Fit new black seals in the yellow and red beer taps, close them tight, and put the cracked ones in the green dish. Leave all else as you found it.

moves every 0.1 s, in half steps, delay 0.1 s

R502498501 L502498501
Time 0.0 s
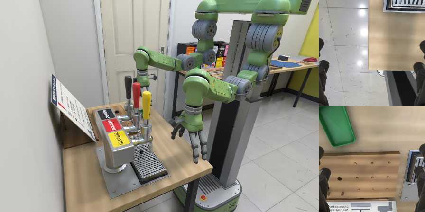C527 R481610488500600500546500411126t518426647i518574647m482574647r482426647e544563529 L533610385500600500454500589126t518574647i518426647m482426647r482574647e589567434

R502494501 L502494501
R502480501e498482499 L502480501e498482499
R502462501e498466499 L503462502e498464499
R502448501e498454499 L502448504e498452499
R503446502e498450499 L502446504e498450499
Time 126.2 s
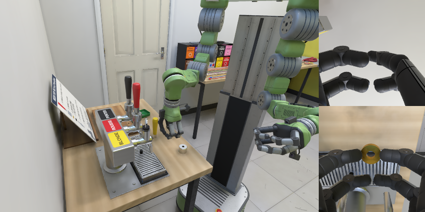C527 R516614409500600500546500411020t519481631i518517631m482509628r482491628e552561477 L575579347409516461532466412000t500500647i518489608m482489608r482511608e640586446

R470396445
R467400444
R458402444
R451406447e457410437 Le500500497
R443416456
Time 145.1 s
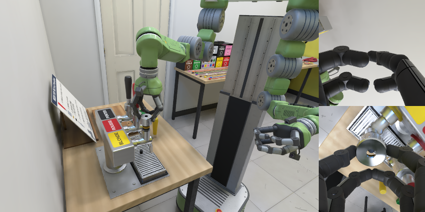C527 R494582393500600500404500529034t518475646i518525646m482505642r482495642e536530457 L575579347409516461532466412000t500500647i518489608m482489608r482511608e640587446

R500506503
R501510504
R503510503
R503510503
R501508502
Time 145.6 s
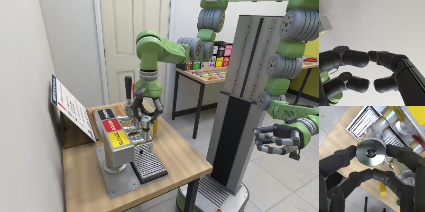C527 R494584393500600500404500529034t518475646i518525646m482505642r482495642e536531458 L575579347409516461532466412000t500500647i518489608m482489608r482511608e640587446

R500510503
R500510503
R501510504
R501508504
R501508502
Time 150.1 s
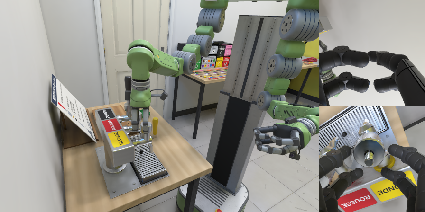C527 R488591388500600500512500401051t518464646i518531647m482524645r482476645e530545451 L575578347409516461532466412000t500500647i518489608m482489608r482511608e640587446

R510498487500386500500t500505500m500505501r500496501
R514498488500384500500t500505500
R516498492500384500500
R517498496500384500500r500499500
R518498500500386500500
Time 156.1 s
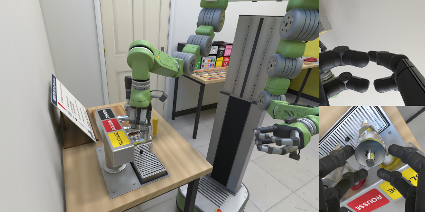C527 R488591389500600500493500400048t519467647i518531646m482518644r482482643e530547452 L575579347409516461532466412000t500500647i518489608m482489608r482511608e640586446

R507498486500386500500t500503500m500508502
R511498488498384501500m500505501r500495501
R512498490499384498500
R515498493499384498500
R517498496500384500500
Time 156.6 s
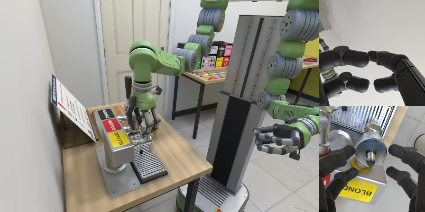C527 R490591385500600500582500442045t519470647i518531646m482530647r482470646e531543449 L575578347409516461532466412000t500500647i518489608m482489608r482511608e640586446

R518500500500386500500
R518498503500386500500
R518498506500384500500
R518498509500384500500
R516498513500384500500
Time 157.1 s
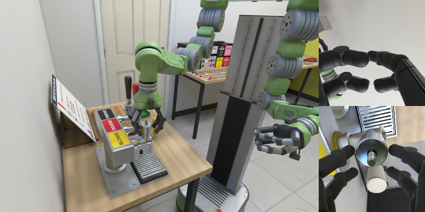C527 R494591385500600500592500540045t519470647i518531646m482530647r482470646e533542450 L575579347409516461532466412000t500500647i518489608m482489608r482511608e640586446

R513498515499384498500
R510498518499384498500
R507498520500386500500
R504500520500386500500
R501500520500384500500
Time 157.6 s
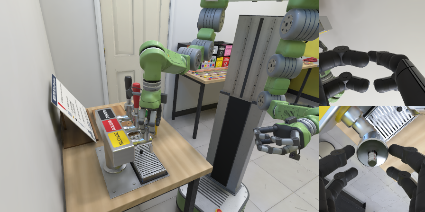C527 R497591388500600500513500599045t519470647i518531646m482530647r482470646e536542453 L575579347409516461532466412000t500500647i518489608m482489608r482511608e640586446

R495498519500384500500
R493498519500384500500
R490498516500384500500
R487500516500384500500t500503500i500497500m500497500r500503500
R486498512500386500500t500509500i500492500m500491500r500508500
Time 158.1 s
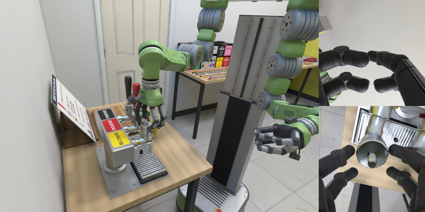C527 R495591392500600500422500562045t519470647i518531646m482530647r482470646e536539457 L575578347409516461532466412000t500500647i518489608m482489608r482511608e640586446

R485498510500392500500t500512500i500488500m500489500r500511500
R491498505500430500500t500503499i500495499m500495499r500505499
R495498504500472500500t500514494i500478492m500482493r500518493
Rt500526488i500463482m500469483r500531484
Rt500531485i500457477m500466480r500534480
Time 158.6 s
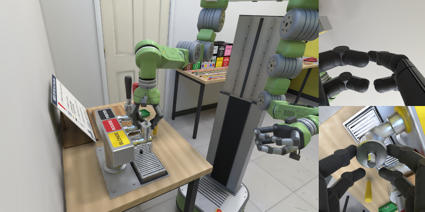C527 R493591393500600500400500505035t519475646i518525646m482506640r482493640e535535458 L575579347409516461532466412000t500500647i518489608m482489608r482511608e640586446

Ri500459478m500480488r500520488
Rt499534485i500455477m500478488r500522488
R504496502500524500500t499538480i500449469m500472482r500528482
R511496501500568500500t499539479i500448467m500471480r500529480e504504499
R514496498498602501500t500539479m500470479r500530479
R515496496498616501500
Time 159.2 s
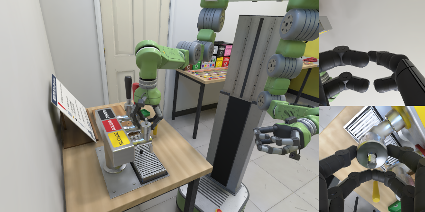C527 R494591393500600501403500526033t518476646i518525646m482505640r482495640e536536457 L575579347409516461532466412000t500500647i518489608m482489608r482511608e640586446

R515496493500616500500
R512496490500616500500
R508496488498616501500
R507496486498616501500
R504496486500616500500
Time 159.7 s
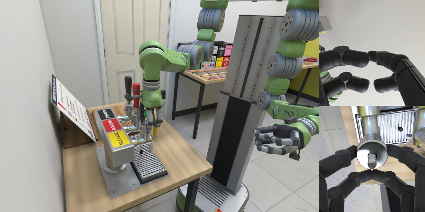C527 R496591390500600500472500596033t518476646i518526646m482504640r482495640e536540455 L575579347409516461532466412000t500500647i518489608m482489608r482511608e640586446

R500496484500616500500
R496496485500616500500
R493496488498616501500
R491496489498616501500
R488496492500616500500
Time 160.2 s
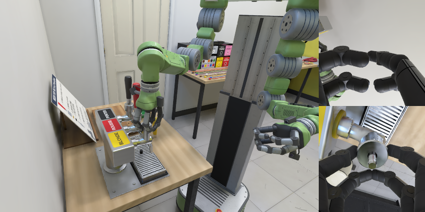C527 R495591386500600500575500566033t518476646i518526646m482504640r482495640e534542451 L575578347409516461532466412000t500500647i518489608m482489608r482511608e640586446

R488496495500616500500
R485496497500616500500
R484496500500616500500
R485496504500616500500
R485496507501616502500
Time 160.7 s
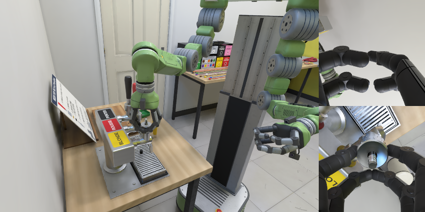C527 R491591385501600500598499479033t518476646i518526646m482504640r482495640e532542449 L575578347409516461532466412000t500500647i518489608m482489608r482511608e640586446

R488496510501616502500
R489496512498616501500
R492496515498616501500
R496496517500616500500
R498496517500616500500
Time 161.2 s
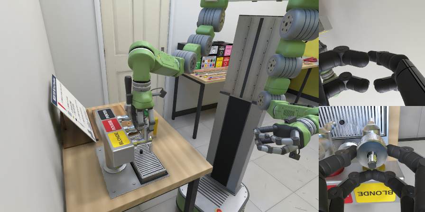C527 R488592388500600500533500406033t518476646i518525646m482504640r482495640e530545451 L575578347409516461532466412000t500500647i518489608m482489608r482511608e640586446

R500496516500600500500
R501496510500572500500
R501496507500550500500
R501496507500540500500
R501496507500538500500
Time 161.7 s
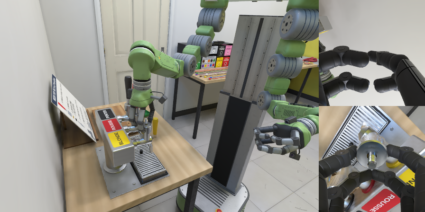C527 R489592391500600500459500409033t518476646i518525646m482504640r482495640e531548453 L575578347409516461532466412000t500500647i518489608m482489608r482511608e640586446

R501496507500538500500
R502496506500538500500t500521492i500469488m500484491r500516491
R502496506500538500500t500501500i500499500m500499500r500501500
R502496506500538500500t500499500i500501500m500501500r500499500
R504498507500540500500t500499500i500502500m500501500r500499500
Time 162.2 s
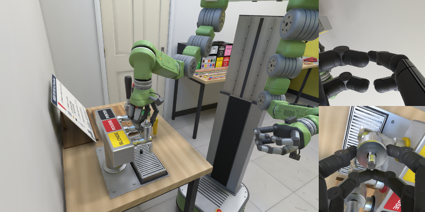C527 R489591392500600500431500428035t518474646i518526646m482505641r482494641e531550453 L575578347409516461532466412000t500500647i518489608m482489608r482511608e640586446

R505498506500540500500t500500499m500501499r500499499
R505498506500538500500t500499500i500502500m500502500r500499500
R503498503500504500500t500495500i500506500m500514503r500486503
R494500499500446500500t500494500i500504500m500519505r500482505
R489498493500402500500t500496500i500501500m500518504r500482504
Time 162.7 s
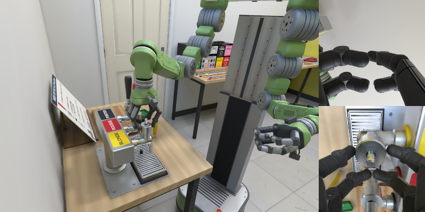C527 R490591393500600500414500449043t518470647i518529646m482511641r482489641e532551454 L575578347409516461532466412000t500500647i518489608m482489608r482511608e640586446

R488498489500386500500t500501500m500511503r500489503
R494498487500386500500t500503500m500506501r500494501
R498498486500386500500m500503501r500497501
R501496486497384500500
R504498486499384498500r500499500
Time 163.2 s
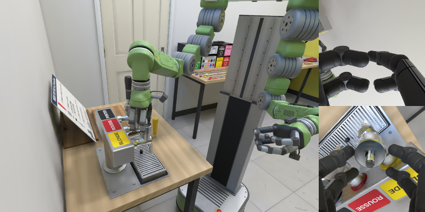C527 R488591389500600501491501400046t518469647i518530646m482529646r482471646e530546451 L575579347409516461532466412000t500500647i518489608m482489608r482511608e640586446

R508500488500384500500m500501500r500499500
R511498488498384501500
R514498491498384501500
R516498494500386500500
R517498499500386500500
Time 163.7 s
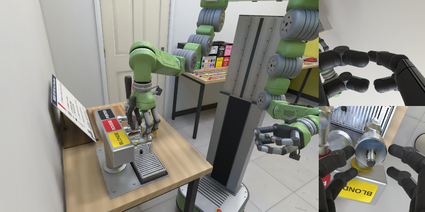C527 R490591385500600500587500450045t518469647i518530646m482530646r482470646e531542449 L575579347409516461532466412000t500500647i518489608m482489608r482511608e640586446

R518498500500384500500
R518498503500384500500
R518498509500384500500
R516498513500384500500
R514498514500386500500
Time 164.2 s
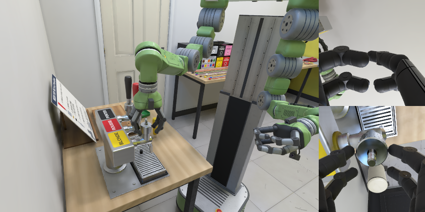C527 R494591385500600500588500548045t518469647i518530646m482530646r482470646e534542451 L575579347409516461532466412000t500500647i518489608m482489608r482511608e640586446

R513498515500384500500
R510500518500384500500
R505500519500384500500
R502498522500386500500
R497498521500386500500
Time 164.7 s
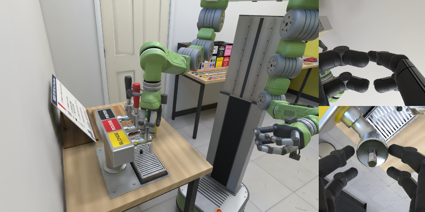C527 R497591389500600500504500600045t518469647i518530646m482530646r482470646e536542455 L575579347409516461532466412000t500500647i518489608m482489608r482511608e640586446

R495498519500384500500
R491498518502384499500
R488498517500384500500
R487498513500384500500t500505500i500495500m500495500r500505500
R485500510500384500500t500511500i500489500m500489500r500511500
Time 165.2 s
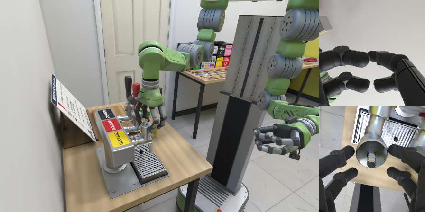C527 R495591392500600500423500564045t518469647i518530646m482530646r482470646e536539457 L575578347409516461532466412000t500500647i518489608m482489608r482511608e640586446

R488498507500410500500t500512500i500489500m500488500r500511500
R494498505500452500500t500509497i500486496m500487496r500513496
Rt500523490i500466484m500472486r500528486
Rt500535480i500450468m500460472r500540472
Rt500536480m500468478r500532478
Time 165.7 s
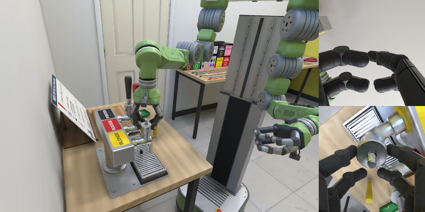C527 R493591393500600500400500506034t518475646i518525646m482506639r482494639e535535458 L575579347409516461532466412000t500500647i518489608m482489608r482511608e640586446

R505498503500524500500t500540478i500447466m500471481r500529481
R510496502500566500500
R516496500500600500500t500539479
R516496497500612500500m500471480r500529480
R515496493498612501500
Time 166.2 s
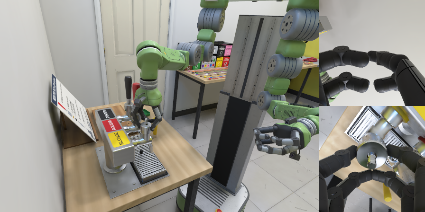C527 R494592393500600500410500543033t518476646i518525646m482505639r482495639e536537457 L575579347409516461532466412000t500500647i518489608m482489608r482511608e640586446

R514496491498612501500
R509496489498614501500
R508496488499614498500
R504496486499612498500
R501496486500610500500
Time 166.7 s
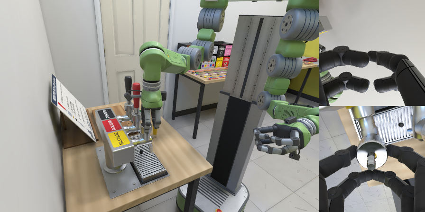C527 R496592390500600500487500599033t518476646i518525646m482505639r482495639e536541455 L575579347409516461532466412000t500500647i518489608m482489608r482511608e640586446

R500496487500600500500
R499496490498582501500
R499496493498568501500
R499496493500562500500
R498496494500562500500
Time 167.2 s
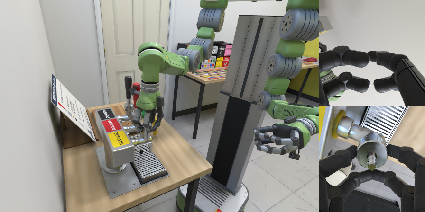C527 R495592387500600500563500577033t518476646i518525646m482505639r482495639e535543452 L575578347409516461532466412000t500500647i518489608m482489608r482511608e640586446

R496496493498560501500
R495496494498560501500
R496496495500560500500
R493496495500562500500
R493496495498562501500
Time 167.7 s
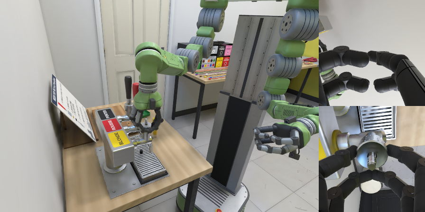C527 R494592385500600500594500534033t518476646i518525646m482505639r482495639e533542450 L575578347409516461532466412000t500500647i518489608m482489608r482511608e640586446

R493496498498562501500
R493496498498560501500
R493496498500560500500
R492496499500560500500
R493496501498562501500
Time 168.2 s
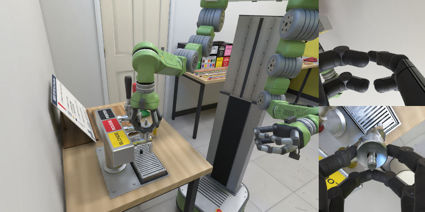C527 R491592385500600500598500480033t519476646i518525646m482505639r482495639e532543449 L575578347409516461532466412000t500500647i518489608m482489608r482511608e640586446

R491496502498562501500
R491496502498562501500
R493496504500560500500
R493496504500560500500
R494496505498562501500
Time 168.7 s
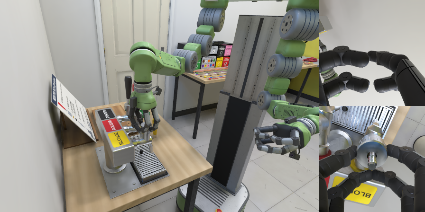C527 R490592386500600500573500432033t518476646i518525646m482505639r482495639e531543450 L575578347409516461532466412000t500500647i518489608m482489608r482511608e640586446

R494494505498562501500
R492494506500562500500
R494496508501562502500
R494496508500564503500
R495494507498556501500
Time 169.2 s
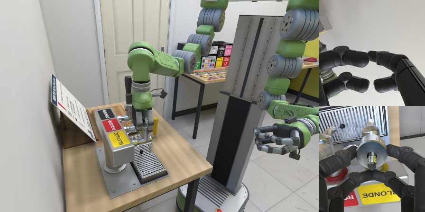C527 R489592388501600500528500404033t518476646i518525646m482505639r482495639e530545451 L575578347409516461532466412000t500500647i518489608m482489608r482511608e640586446

R495494507500540500500
R498500501500490500500
R499500498
hold
hold
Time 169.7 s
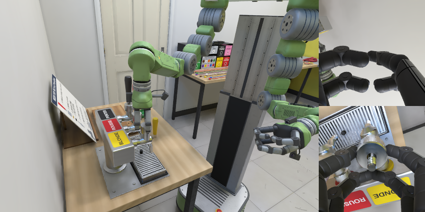C527 R489592389500600500514500401033t518476646i518525646m482505639r482495639e530546451 L575578347409516461532466412000t500500647i518489608m482489608r482511608e640586446

hold
R495498504500522500500
R491496505500542503500
R491494505500536503500
R494496502
hold
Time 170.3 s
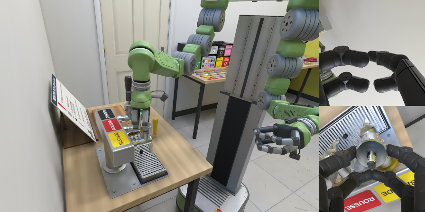C527 R488592389500600500494500400033t517476646i518525646m482505639r482495639e530547451 L575578347409516461532466412000t500500647i518489608m482489608r482511608e640586446

hold
R501500502500500500500
hold
hold
hold
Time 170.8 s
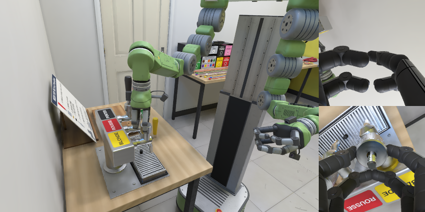C527 R488592389500600500495500400033t517476646i518525646m482505639r482495639e530547451 L575578347409516461532466412000t500500647i518489608m482489608r482511608e640586446

R501498502500500500500
hold
Rm500472480r500528480
Rm500472479r500528479
Rt501538481i500449468m500474481r500526481
Rt501519493i500472489m500488492r500512492
R497496500498504501500t500499500i500499500m500503500r500497500
R497496500498506501500i500501500m500505500r500495500
